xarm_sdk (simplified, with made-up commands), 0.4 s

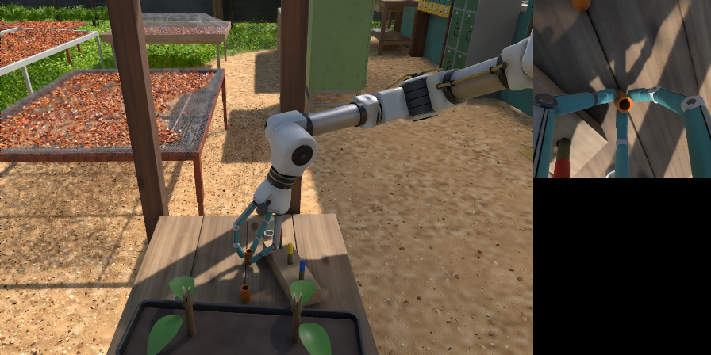R 584 -368 784, 34 0 -94, 56 -81 21, 16, tips 0 -15 200, 12 7 200, -12 7 200. Base. Camera 595 392 1390, -6 -88 -47, -100 7 0
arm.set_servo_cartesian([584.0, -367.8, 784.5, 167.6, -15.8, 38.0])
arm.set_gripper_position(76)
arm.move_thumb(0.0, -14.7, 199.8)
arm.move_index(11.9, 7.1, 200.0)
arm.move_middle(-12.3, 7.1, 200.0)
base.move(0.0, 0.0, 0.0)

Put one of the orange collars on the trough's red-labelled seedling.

arm.set_servo_cartesian([584.6, -366.1, 802.4, 167.7, -15.8, 38.5])
arm.set_gripper_position(0)
arm.move_thumb(0.0, -5.7, 196.1)
arm.move_index(0.4, 0.2, 194.5)
arm.move_middle(-0.3, 0.1, 194.5)
base.move(-0.1, 0.2, 0.0)
